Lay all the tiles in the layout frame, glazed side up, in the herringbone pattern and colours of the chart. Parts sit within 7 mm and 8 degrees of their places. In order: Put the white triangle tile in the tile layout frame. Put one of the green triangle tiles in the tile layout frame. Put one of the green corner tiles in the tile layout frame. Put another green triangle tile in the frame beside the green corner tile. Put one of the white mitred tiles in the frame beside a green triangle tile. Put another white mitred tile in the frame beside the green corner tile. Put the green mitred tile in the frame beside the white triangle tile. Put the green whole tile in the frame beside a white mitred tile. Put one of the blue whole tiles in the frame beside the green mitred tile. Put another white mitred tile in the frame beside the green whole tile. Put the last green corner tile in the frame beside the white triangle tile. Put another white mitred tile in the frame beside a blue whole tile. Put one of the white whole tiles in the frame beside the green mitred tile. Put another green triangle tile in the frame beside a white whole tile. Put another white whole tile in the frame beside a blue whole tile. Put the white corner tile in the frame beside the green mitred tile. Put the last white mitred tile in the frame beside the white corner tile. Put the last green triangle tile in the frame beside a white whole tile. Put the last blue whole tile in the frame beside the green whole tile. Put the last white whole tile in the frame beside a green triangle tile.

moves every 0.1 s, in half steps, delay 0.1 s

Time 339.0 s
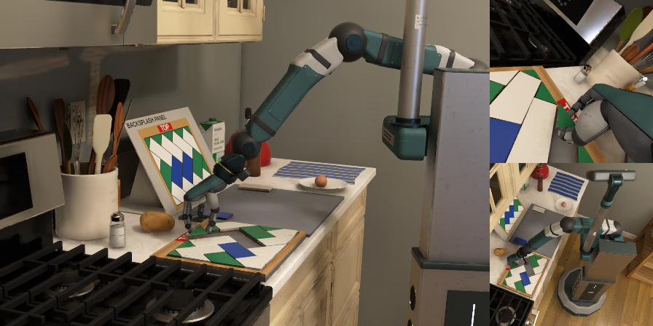C512 R475625650501600491400501496015t516525624i515567626m506544566e563509669

R500506500
hold
hold
Rt499504499i500496499m500500501
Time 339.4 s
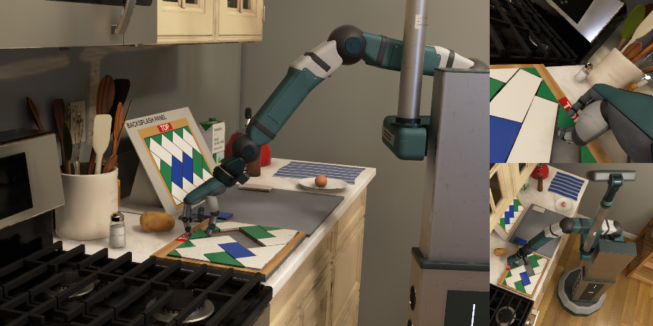C512 R475626650501600491400500496015t516525624i515567626m506544566e563510669

Rt500501500i500499500
Rt500499500i500501500m500500499
Rt500497500i500503500m500500499
Rt500496500i500505500
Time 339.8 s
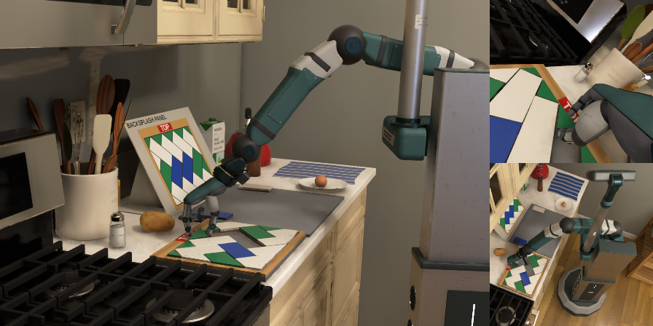C512 R475626650501600491400500496017t515524624i515567626m506544566e563510669

hold
Rt501499500i500504500
Ri500503500
hold
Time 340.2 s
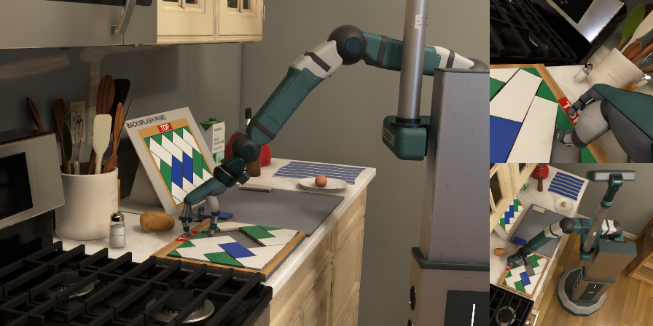C512 R475627650501600491400500496022t516521624i515572625m506544565e563510669

Ri500502500
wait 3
R500492500t499490500i500512500m500500504
R502482502i500514500m500500506
R507478507i500508500m500500506
R516478515502500498500i499500500m500500505
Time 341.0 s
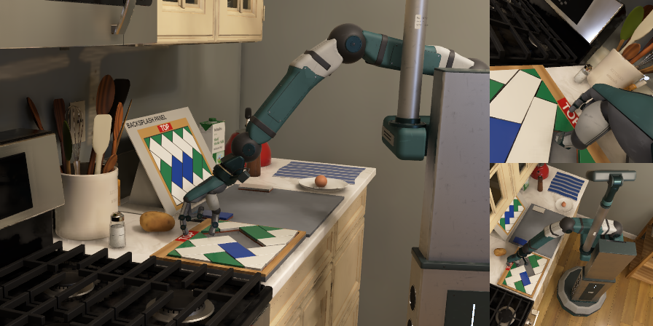C512 R475625650501600491400500496034t515514624i515583626m506543569e563509670

R537470538505500493500i500497500
R559466562508500487500
R575474578510500485500
R584488588511500483500
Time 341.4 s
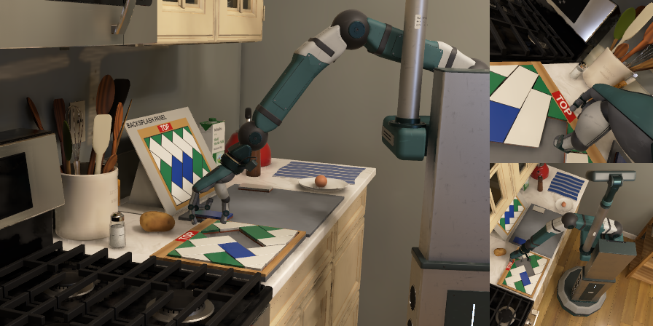C512 R482619658505600494400505496037t515511624i515583625m506543574e566499673

R587500590509502481500
R587502592509504481500
R585506592507504481500
R580510585507504481500
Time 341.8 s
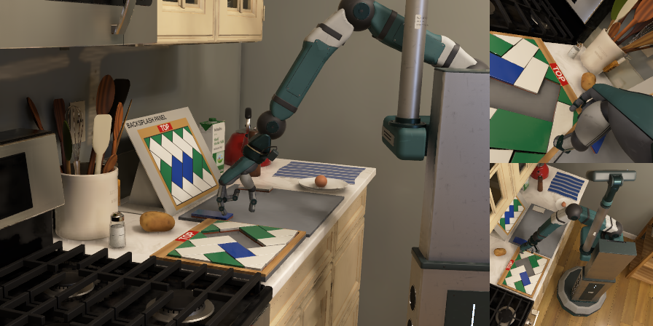C512 R501618676516599500401516498037t515511624i515582625m506543574e571489681

R564512570504502484500
R545510551504502488500
R524506530
R510502512
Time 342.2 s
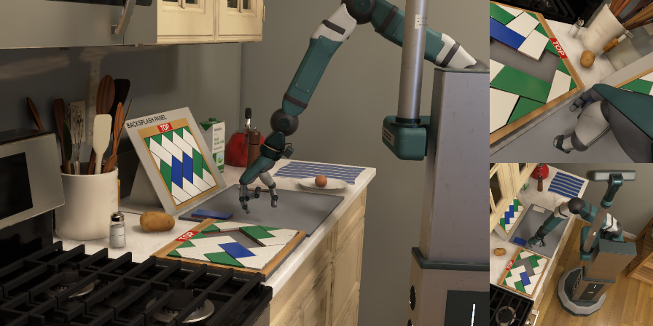C512 R515620690527596503404527501037t515511624i515582625m506543574e573485688

hold
hold
B500500501
B500500509
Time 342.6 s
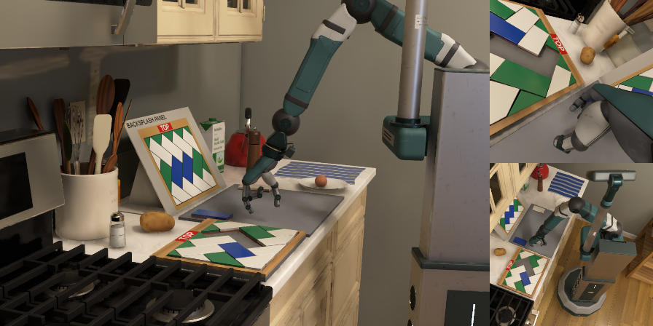C512 R516620692528596503404527501037t515511624i515582625m506543574e573485689

B500500524
R500500498 B500500542
B500500556
R500500498 B500500565
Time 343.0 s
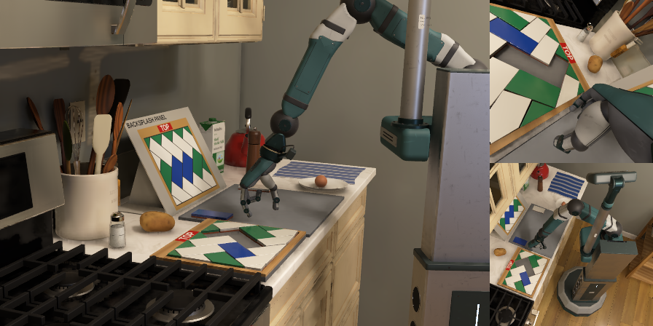C512 R514620681527596505404528493037t515511624i515582625m506543574e572485685

R500500498 B500500569
B500500570
B500500565
B500500555
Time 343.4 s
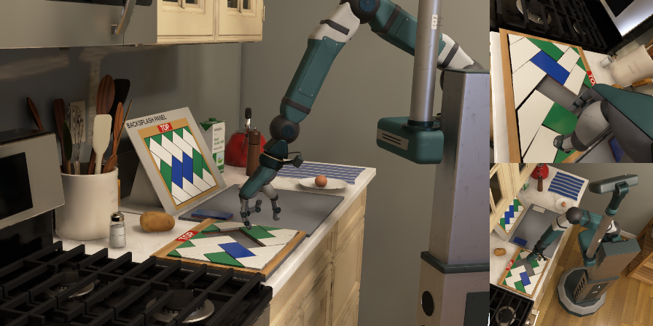C512 R514620654526596511407528474037t515511624i515582625m506543574e570485670

B500500542
R500498502 B500500525
hold
R499500504
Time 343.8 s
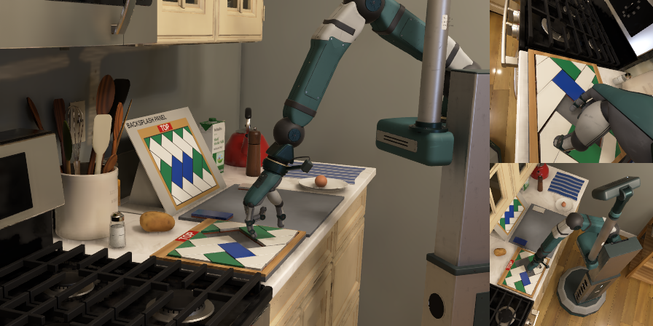C512 R516620640524596514411528464037t515511624i515582625m506543574e570485660

hold
hold
hold
hold
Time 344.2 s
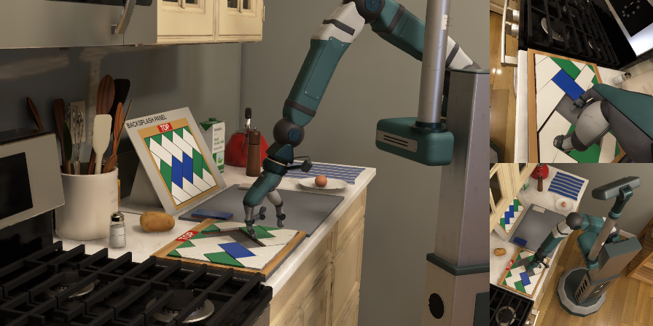C512 R516620641524596513411528465037t515511624i515582625m506543574e570485661

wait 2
R503510505
R507520507500502500500
R509524509
R509522509500502500500
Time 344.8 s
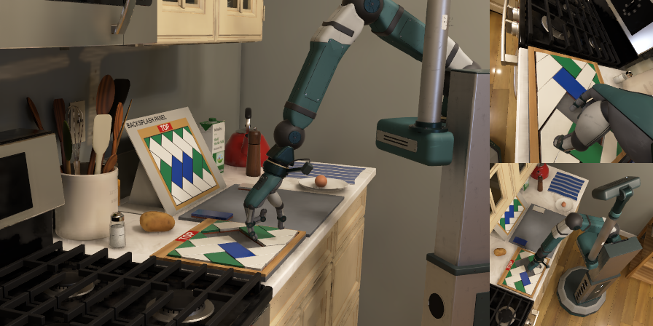C512 R517622642524596513410528465037t515511624i515582625m506543574e569486661

R507516507
R504508503
R506502503
R508500503
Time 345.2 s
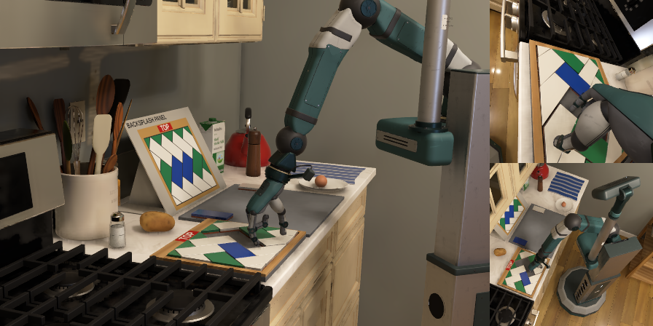C512 R518626643525596513410528466037t515511624i515582625m506543574e568488661

R508500503
R506500503
hold
hold
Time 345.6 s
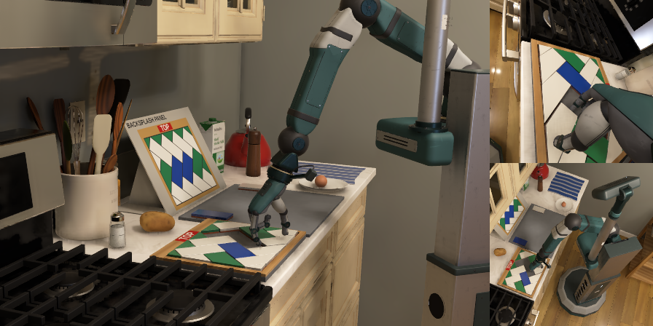C512 R520626644524596513410527466037t515511624i515583625m506543574e568488661

R496500499
R488500500500502500500
R481500521500506500500
R475500547500512500500
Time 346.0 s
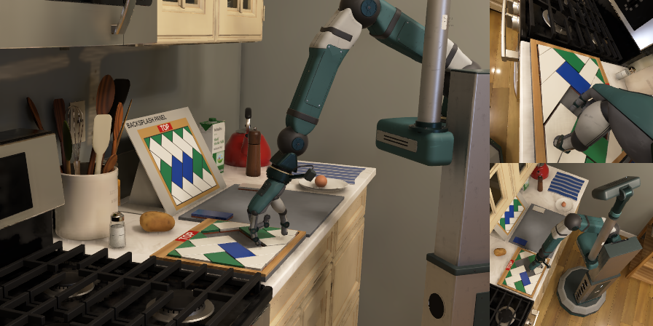C512 R519626644525596513410528466037t515511624i515582625m506543574e568488661

R471500560500514500500
R473500559500514500500
R481500544500510500500
R488500526500506500500
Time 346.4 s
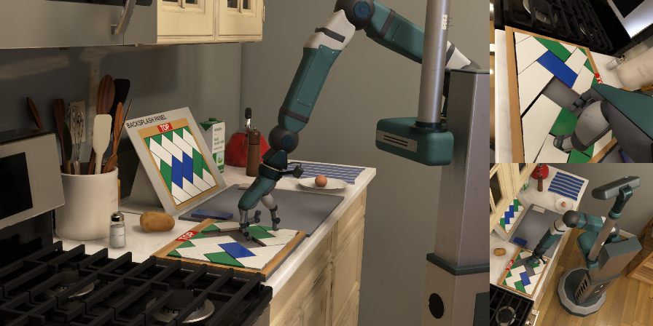C512 R513626654526596510407528475037t515511624i515582625m506543574e566489667

R498500514
R505500509
R507500505
R506500503i499500500
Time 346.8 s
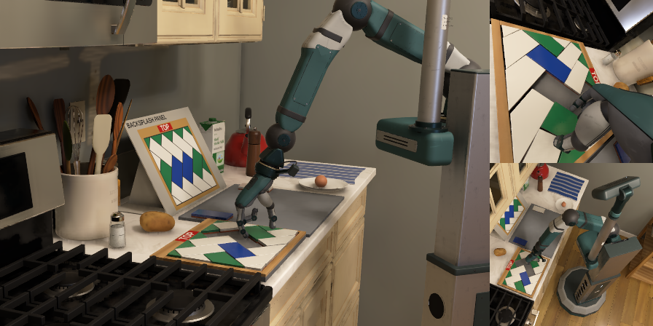C512 R512626658526596510407528477037t515511624i515582625m506543574e565489670

R504500503
hold
R496500499
R491500495
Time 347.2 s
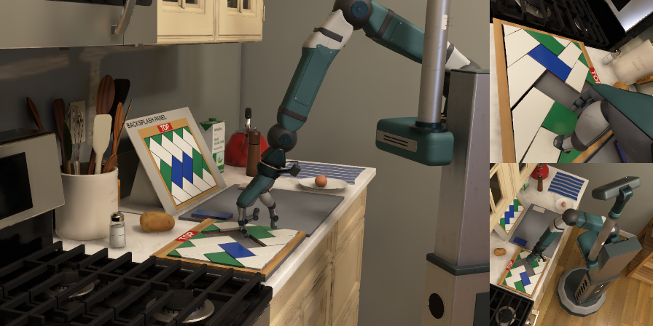C512 R513626658526596510407528477037t515511624i515583625m506543574e565489670

R482500483500498500500i500499500
R478500474500496500500
R477500468500494500500
R478500468500494500500i501501500
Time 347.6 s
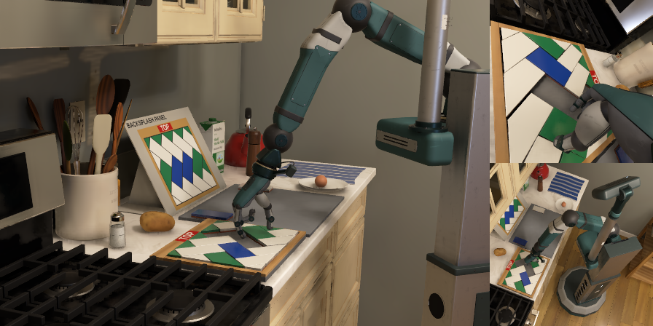C512 R509626655526596510407528476037t515511624i515582625m506543574e565491668

R486500476
R490498486
R493500491500498500500i500501500
R493500493
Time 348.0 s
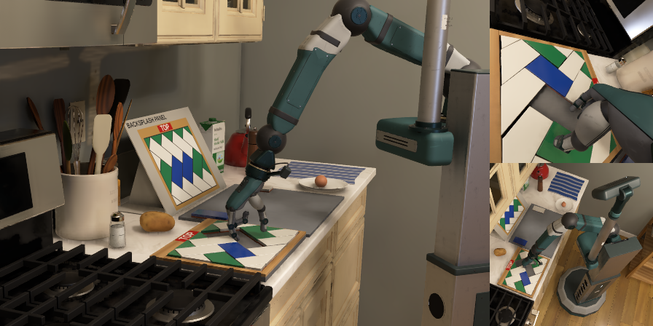C512 R506626650526596511408528473037t515511624i515582625m506543574e564493666

R493500495
R494500497
hold
Ri500502500
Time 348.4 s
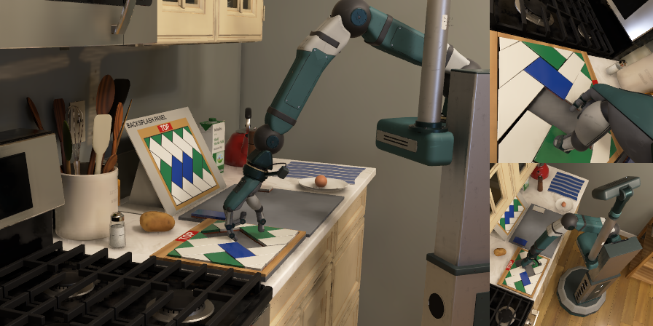C512 R504626649526596511408528473036t515511624i515581625m506543574e564494665

R500496500
R502490500i500503500
R502482502
R502478502i500501500
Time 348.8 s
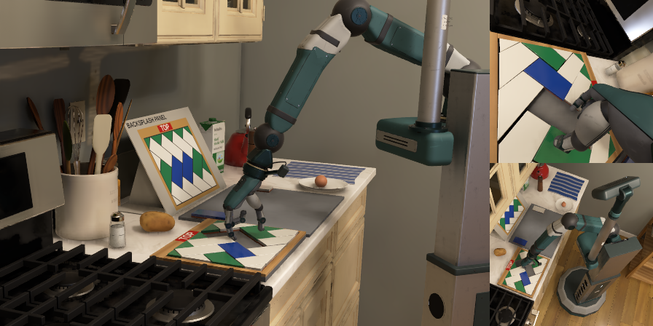C512 R505625649526596511408528473037t515511624i515583625m506543574e564493665

R502484502i500499500
hold
hold
hold
hold
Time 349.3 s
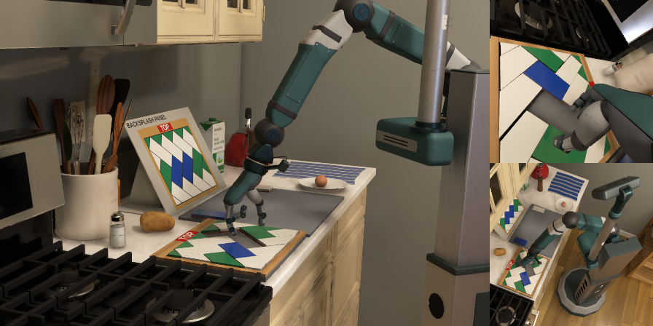C512 R505622650526596511408528473037t515511624i515583625m506543574e565491666

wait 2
R515486510500500502500t500497500i500503500
R533474523
R560478545501500504500
R579490567503502507500
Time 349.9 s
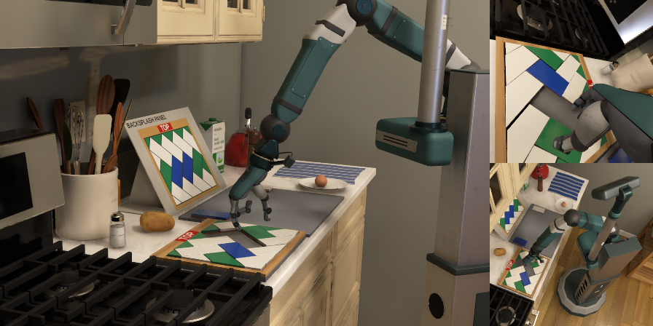C512 R509619653524596511408527473041t515509624i515585625m506543574e567487667

R569498589504504511500
R544500608506506511500
R522502623506510511500
R506500632508516511500
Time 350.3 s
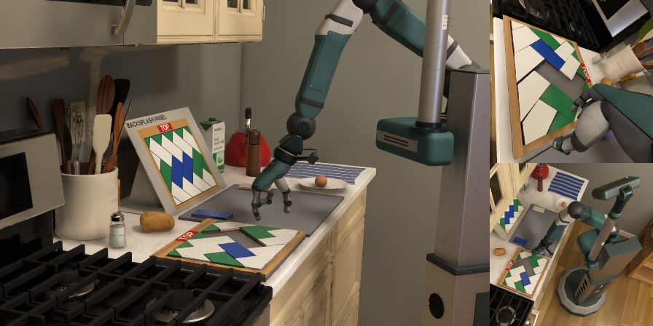C512 R521618672517598514405520477041t515508624i515585625m506543574e571479676

R505500638507518509500
R511500639507520507500
R519500640507522505500
R529500640507522505500
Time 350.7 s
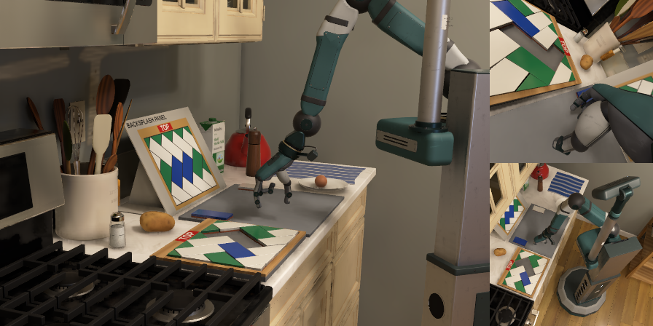C512 R523618700513598517401514491041t515508624i515585625m506543574e572479691

R538500637507524505500
R544500636508524503500
R553500633508526503500
R561502631508526503500
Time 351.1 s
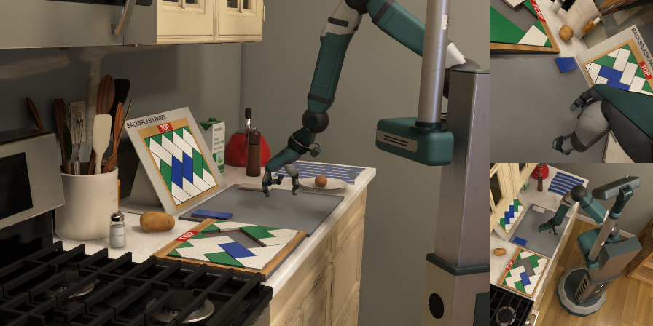C512 R531618727513597519401512509041t515508624i515585625m506543574e576479706

R568502624506526501500
R575500621506526501500
R582500616506528501500
R588500612506528501500
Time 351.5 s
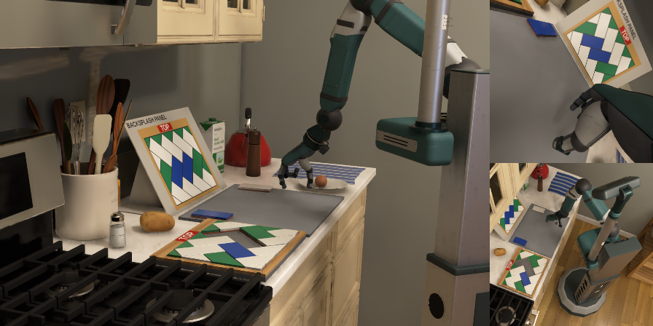C512 R545618751515597520405509529041t515508624i515585625m506543574e583479720

R595500607506528499500
R602500600506528499500
R607500593506528499500
R614500586506528499500
